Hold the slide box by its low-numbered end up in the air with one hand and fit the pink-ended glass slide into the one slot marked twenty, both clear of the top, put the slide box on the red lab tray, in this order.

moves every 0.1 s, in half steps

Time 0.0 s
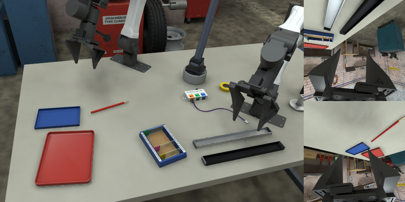C539 R445637473480585451593500463075 L576637398458570442572486432075

L500500500500500500460
L488500495500502500460
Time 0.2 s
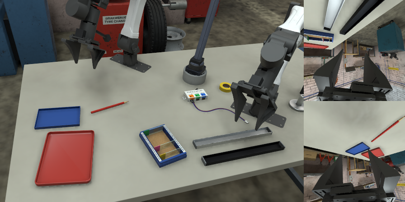C539 R445637473480585451593500463075 L576637398458570442572486432051

L471500489501502502460
L444506481502506503477
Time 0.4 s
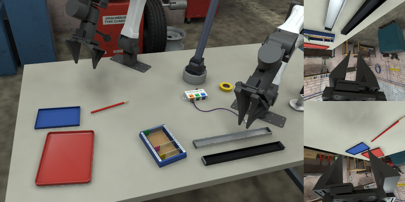C539 R445637473480585451593500463075 L573639398458571444571487431017

L415512475505510504500
L390518472507514505500
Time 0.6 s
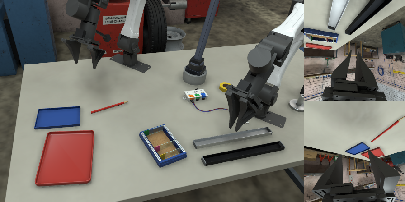C539 R445637473480585451593500463075 L567640397455572446568489428017

L379522472510518506500
L374528472511518508500
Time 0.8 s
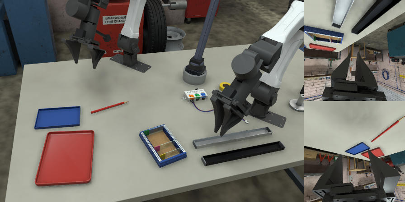C539 R445637473480585451593500463075 L554644394451574454563494423017

L375530469511518508500
L379532472512518505500
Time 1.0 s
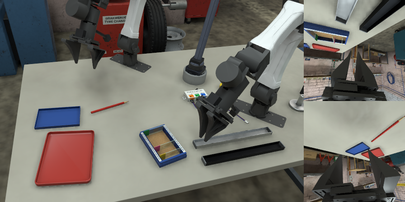C539 R445637473480585451593500463075 L543647391447575460559498419017

L382530474512518505500
L400526481510516506500
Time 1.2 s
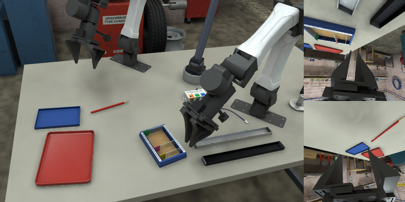C539 R445637473480585451593500463075 L532650389445576466554501416017

L425520485507512505500
L451512491505508504500
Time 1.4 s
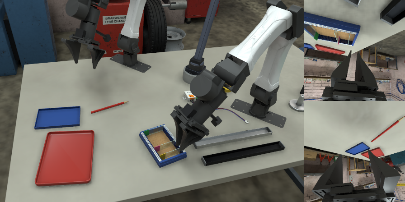C539 R445637473480585451593500463075 L528652388444577469552503415017

L469504494
L480498497
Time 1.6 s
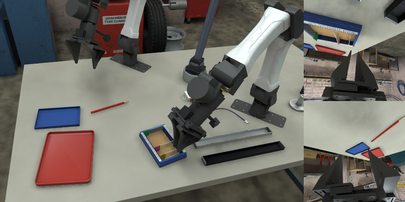C539 R445637473480585451593500463075 L526653387444577470551504414017

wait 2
L485496497
L487506501501502502500
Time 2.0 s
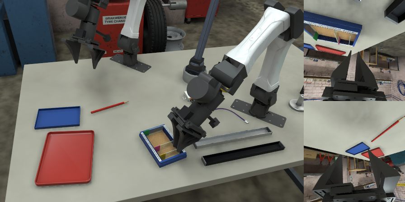C539 R445637473480585451593500463075 L526653387444577470551504414017

L490518503503502501500
L489524501501504502500
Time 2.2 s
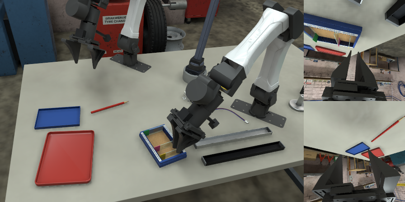C539 R445637473480585451593500463075 L526655387444578471551504414017

L487524501498506501500
L490532503500506500500
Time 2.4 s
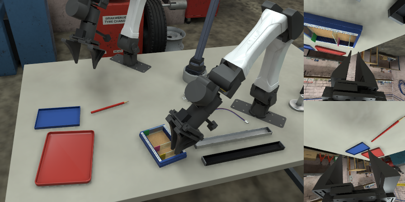C539 R445637473480585451593500463075 L525656387443576470550504413017

L497538506
L500540509
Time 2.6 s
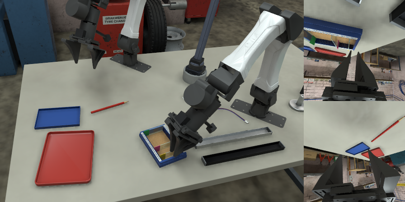C539 R445637473480585451593500463075 L525658387443577471549504413017

L500538509502504499500
L499538507
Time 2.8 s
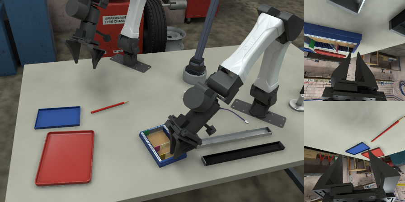C539 R445637473480585451593500463075 L525661387443577471549504413017

L497536506
L497532506
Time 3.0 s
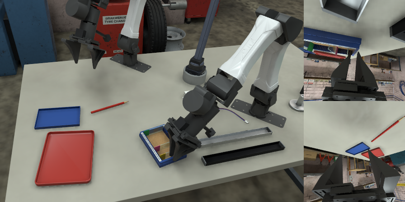C539 R445637473480585451593500463075 L524663387443577471549504413017

L499526507
L499520507
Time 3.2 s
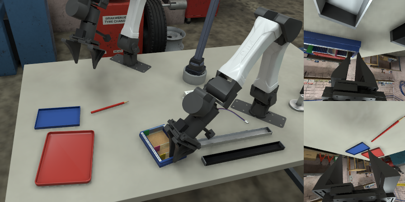C539 R445637473480585451593500463075 L524664387443577471549504413017

hold
hold
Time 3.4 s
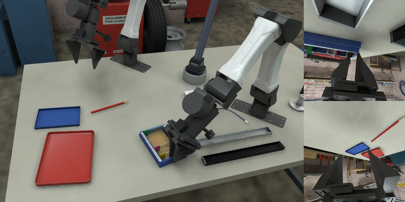C539 R445637473480585451593500463075 L524665387443577471549504413017

L499512507502504499483
hold
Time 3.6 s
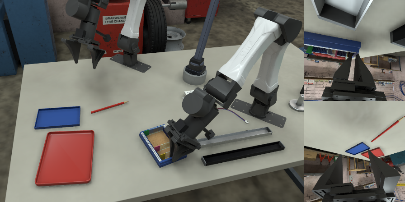C539 R445637473480585451593500463075 L524665387443577471549503413008

hold
hold
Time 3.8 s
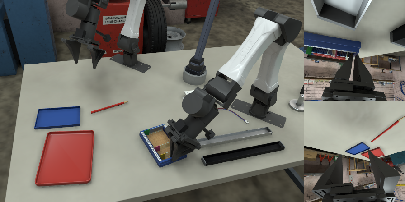C539 R445637473480585451593500463075 L524665387443577471549503413007

hold
hold
L495490503501502502500
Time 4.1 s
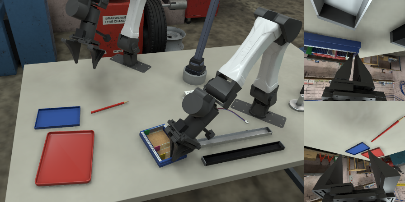C539 R445637473480585451593500463075 L524665387443577471549503413007

L489468501497504504500
L484452504497508504500
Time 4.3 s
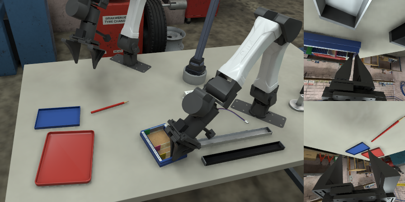C539 R445637473480585451593500463075 L525664387444578472548503413007

L479436507496512505500
L465428515496524509500
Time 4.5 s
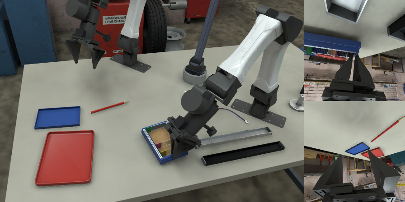C539 R445637473480585451593500463075 L525661388444579474545503411007

L453432526495534512500
L450450537499542510500
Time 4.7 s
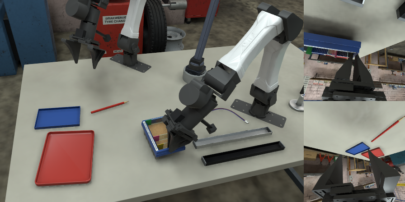C539 R445637473480585451593500463075 L521657391440578481534503406007

L454468544501544506500
L457474545503544505500
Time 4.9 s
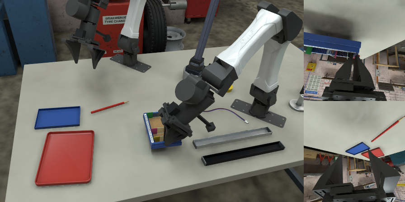C539 R445637473480585451593500463075 L519656395438578488524504403007

L455482546503544505500
L455492546505544504500
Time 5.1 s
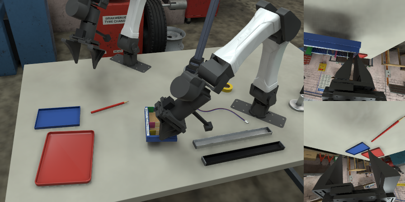C539 R445637473480585451593500463075 L515654400436577499506504400007

L458498549504546503500
L458502549504546503500
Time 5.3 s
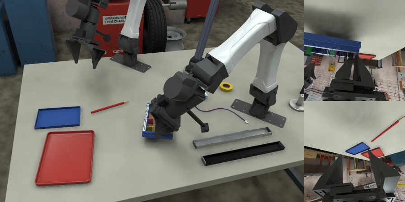C539 R445637473480585451593500463075 L512654404437577509492505400007

L457502550505544504500
L456506548505544504500
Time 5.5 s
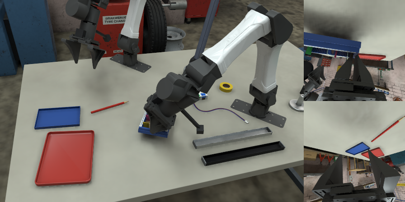C539 R445637473480585451593500463075 L509655407438577517481506402007

L459512546503542505500
L462520538501538506500
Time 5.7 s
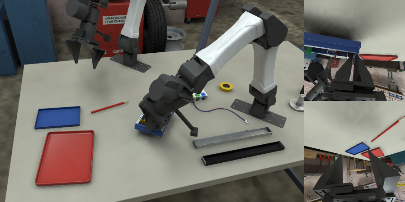C539 R445637473480585451593500463075 L505657412441576527465506407007

L467528528501528506500
L484534520504516503500
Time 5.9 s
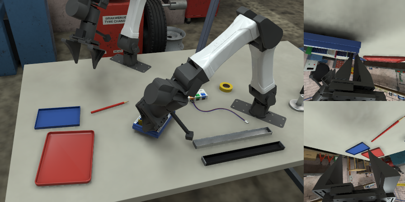C539 R445637473480585451593500463075 L503661414443576531458506410007

L496538518504508500500
L496534514
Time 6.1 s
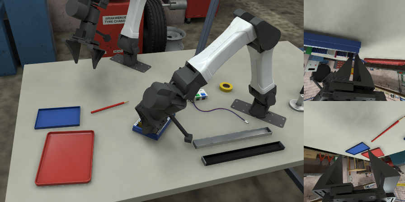C539 R445637473480585451593500463075 L504663414444576532457506410007

L496534514
L498530513
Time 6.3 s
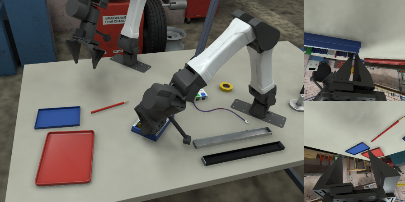C539 R445637473480585451593500463075 L503664414442575532457505410007

L503534514
L506534515
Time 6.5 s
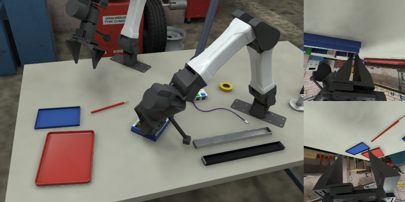C539 R445637473480585451593500463075 L502664414442575532457504410007

hold
hold
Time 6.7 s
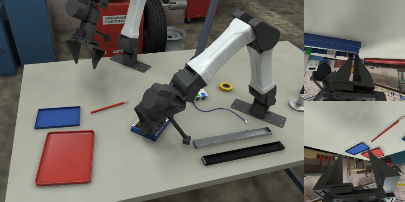C539 R445637473480585451593500463075 L502664414442575532457504410007

R504498479498492501460 L502524512503504498500
R510496457496484500460 L496516509503504501510
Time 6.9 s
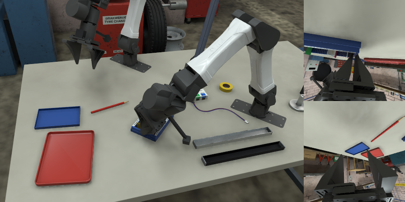C539 R446638472482585451594500466058 L502664414442575532457504410007

R520498429493474499460 L496514509503504501508
R528500411490466499470 L494512510
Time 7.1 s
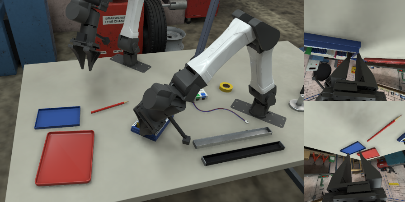C539 R448638465487585448596499474019 L502664414441574532456504410017

R536504397488460500500 L492494507501502502500
R540506395488458500500 L491472505500502504500
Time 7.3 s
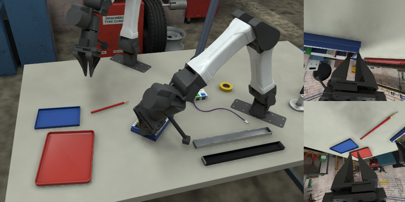C539 R452639456494583445599498487017 L502663414441574532456505410017

R544508395488456500500 L493456504
R547508396490456499500 L493442504
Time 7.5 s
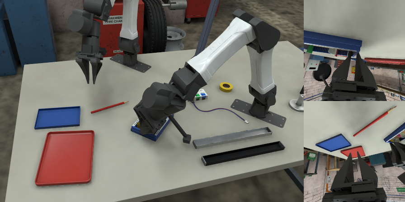C539 R456641447503582442600497501017 L503662414443575533457506410015

R550506396490454499500 L492432507
R551504398489456497500 L492432511499500507500
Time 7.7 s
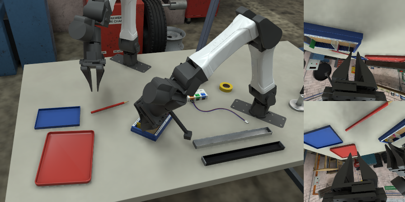C539 R461641438512580441599497515017 L503658415442575533456505410015

R554506403489456497500 L502446524501500506500
R558510408489456497500 L512464537504500507503
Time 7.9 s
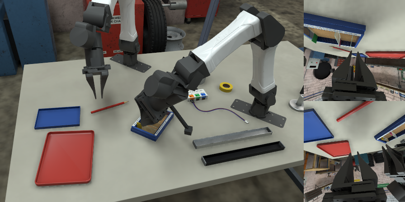C539 R465642431519579441597496525017 L502654416441574532457505410015

R561512417492456498500 L523478549506502506500
R559512425494456497500 L529488552506502503500
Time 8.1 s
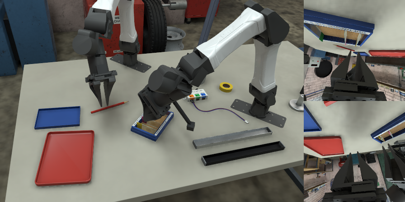C539 R470643424527577443592496539017 L504653420440572533457505410018

R558510431494456497500 L523490545
R557512434494456497500 L514490533505500504500
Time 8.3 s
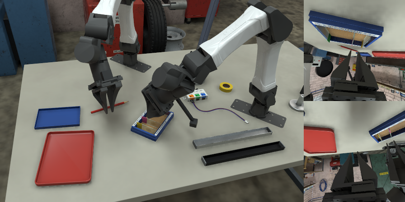C539 R476644415538575446584497554017 L507652424440572535456507410018

R556514441494456497500 L506490519
R555516444495456496500
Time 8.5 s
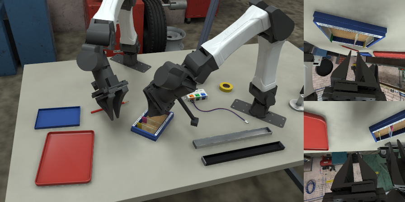C539 R481645410546574450575498566017 L508653425440571535457508410018

R554514449495458496500
R550514454495460496500
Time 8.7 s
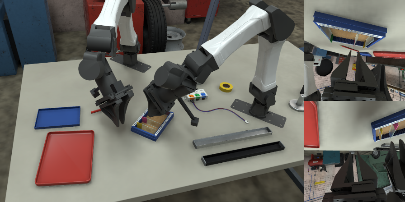C539 R486646405553572455566499575017 L508653425440571535457508410018

R539512467495468496500
R528512477498478497500
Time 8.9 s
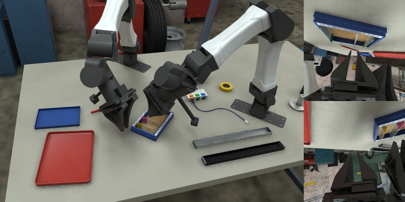C539 R489647402557571459558500581017 L508653425440572535457508410018

R519510489
R511508496501494497500
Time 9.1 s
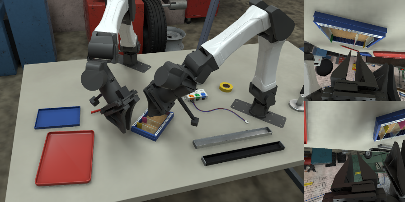C539 R490647401558571460557500582017 L508653425440572535457508410018

hold
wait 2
L499506507503502501500
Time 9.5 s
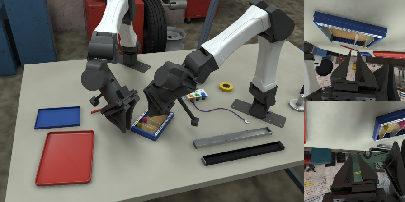C539 R490647401559571460556500583017 L508653425440572535457508410018

L500522509503502498500
L501534511
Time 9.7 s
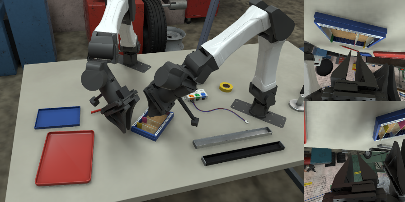C539 R490647401559571460556500583017 L508653425440572535457508410018

L505542509
L508542509504500495500
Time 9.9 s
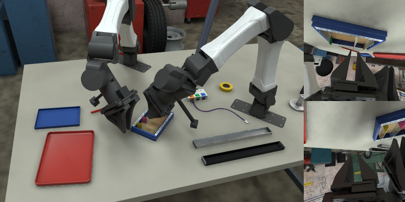C539 R490647401559571460556500583017 L508656425439571535457508410018

L505538509
L501532506
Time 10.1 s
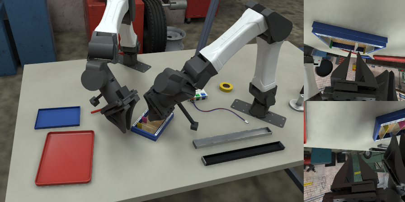C539 R490647401559571460556500583017 L509659426440572536457509410018

L501526506
L501520506
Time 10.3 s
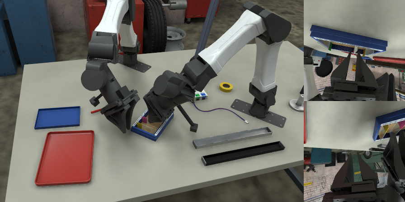C539 R490647401559571460556500583017 L509660426440572536457509410018

hold
hold
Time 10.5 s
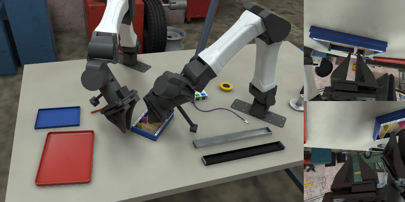C539 R490647401559571460556500583017 L509660426440572536457509410018

L504512507502502499482
hold
